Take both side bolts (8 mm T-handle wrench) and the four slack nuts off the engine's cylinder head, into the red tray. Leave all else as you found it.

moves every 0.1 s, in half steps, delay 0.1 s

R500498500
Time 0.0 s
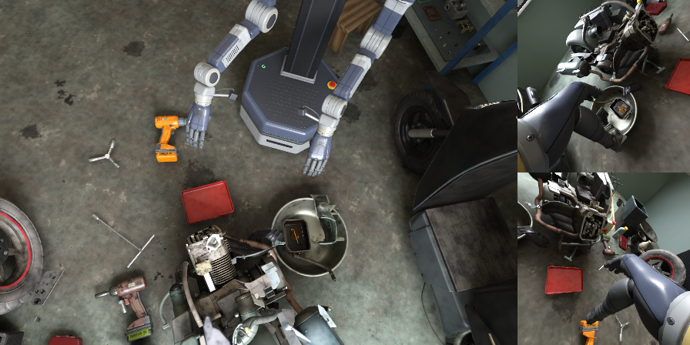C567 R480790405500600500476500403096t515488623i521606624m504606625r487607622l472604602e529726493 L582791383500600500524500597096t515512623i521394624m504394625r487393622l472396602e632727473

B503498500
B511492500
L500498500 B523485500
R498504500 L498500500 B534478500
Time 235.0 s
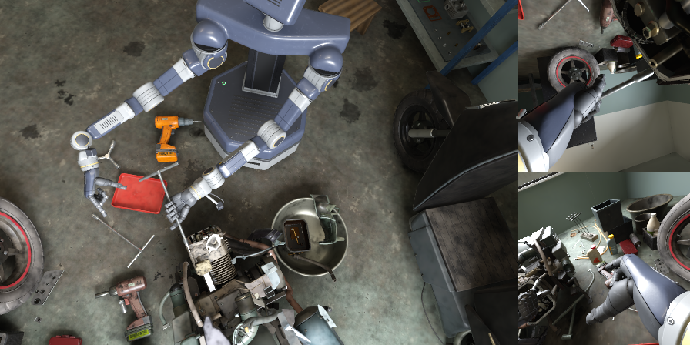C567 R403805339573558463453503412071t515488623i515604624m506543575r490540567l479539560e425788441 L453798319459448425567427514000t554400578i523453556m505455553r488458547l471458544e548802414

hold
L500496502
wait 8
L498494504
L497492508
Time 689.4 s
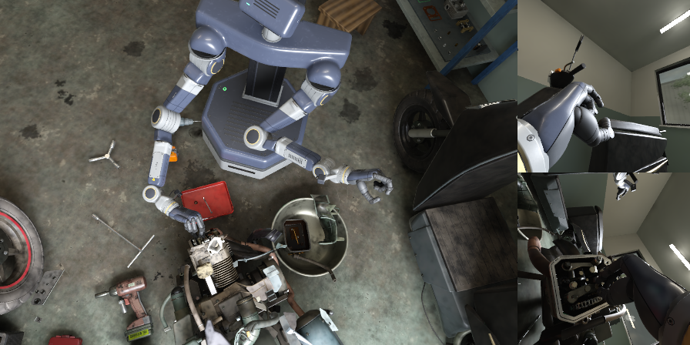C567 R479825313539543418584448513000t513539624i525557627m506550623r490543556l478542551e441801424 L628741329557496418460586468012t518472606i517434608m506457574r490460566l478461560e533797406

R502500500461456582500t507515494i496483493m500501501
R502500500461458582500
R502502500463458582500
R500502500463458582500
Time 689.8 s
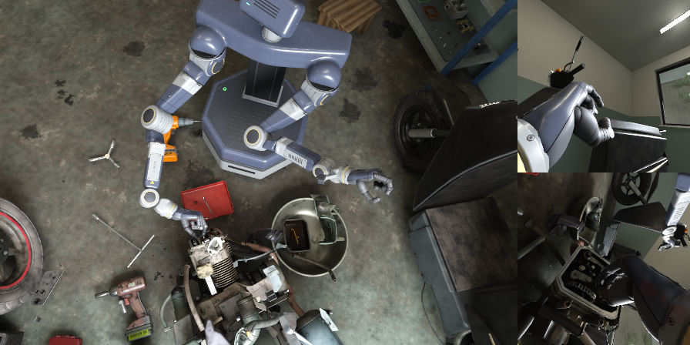C567 R479824313539542418587513548000t513540623i526556626m506550623r490543556l478542551e436788416 L628741329557496418460586468012t518472606i517434608m506457574r490460566l478461560e533797406

R502502500461458582500t503514495i496489496m500498499
R504502500461458582500t501507498i497494498m501501500r500500501
R502504500463458582500t501503499i497495498m501503501r500499502l501499502
R502504500463458582500r500499503l501499503
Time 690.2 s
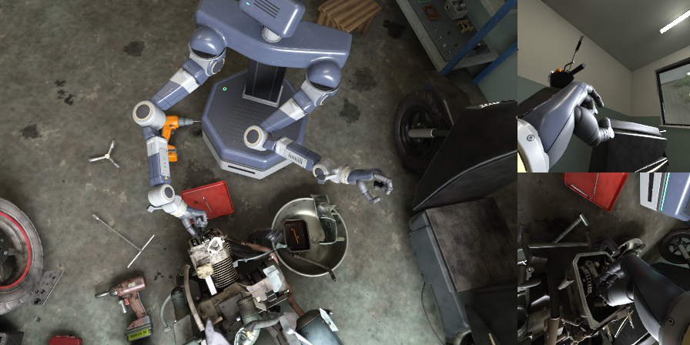C567 R480824313539543418541571557000t515541623i526556626m505548622r490543556l478542551e431776412 L628741329557496418460586468012t518472606i517434608m506457574r490460566l478461560e533797406

R500506500461458580500
R498504500461456580500t500505499r500500502l500499502e500454486
R498504500461458582500t500507498
R498504498463462576500t500506498i498494498m500503502
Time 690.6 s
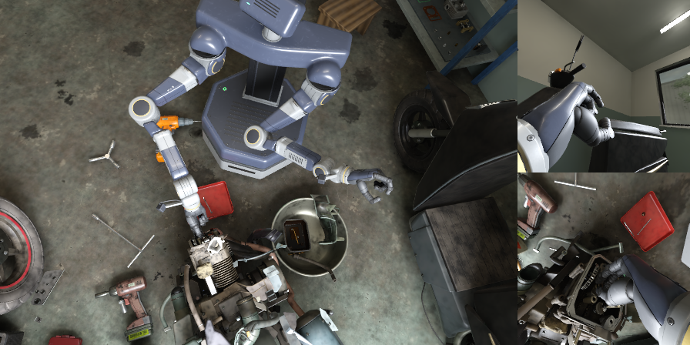C567 R480824313540543419473590535000t516539624i525557626m505547621r490542560l478540554e430764409 L628741329557496418460586468012t518472606i517434608m506457574r490460566l478461560e533797406

R496502498477476546500t500502499i500498499m500502501r500500499l500501499
Rt499500500i500501500m500502501
R496500498498500500500t499499500i500503500m500504501
Rt499498499i500504500m500506501
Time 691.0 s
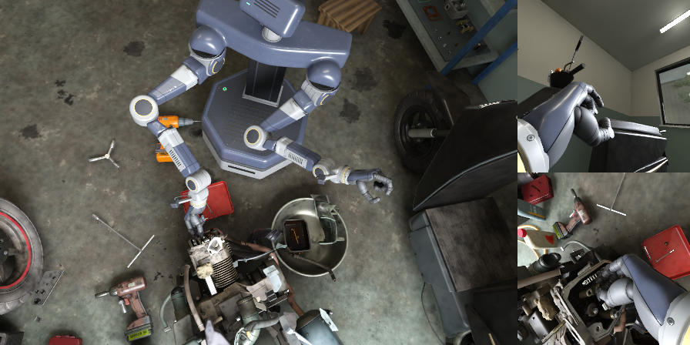C567 R480825313539543419444581516000t517537624i525558626m505545620r490542559l478541554e431758407 L628741329557496418460586468012t518472606i517434608m506457574r490460566l478461560e533797406

Rt500497499i500504500m500508502
Rt499494500i499504500m501515505r500499503l500500502
Rt499495501m501519507r500498503
Rt499498501i499502500m502521507r500498504l501498503
